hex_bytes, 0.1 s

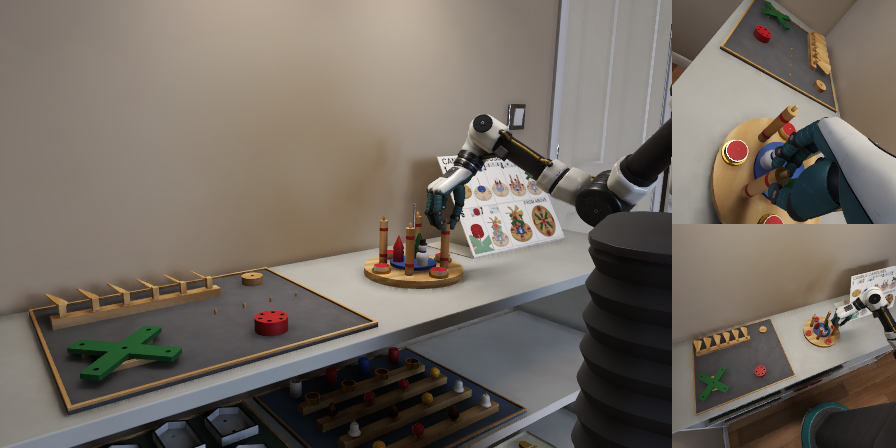R 260 257 1253, 0 100 -3, -94 -1 -35, 13, tips 15 33 124, 24 61 125, 6 60 125, -10 40 63, -21 39 57. Base. Camera 1205, 0 20 98, 100 0 0

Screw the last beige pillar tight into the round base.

8087FA80D7F47F8965FFF8008008008008008008008008008017FC7F1800800800800800800
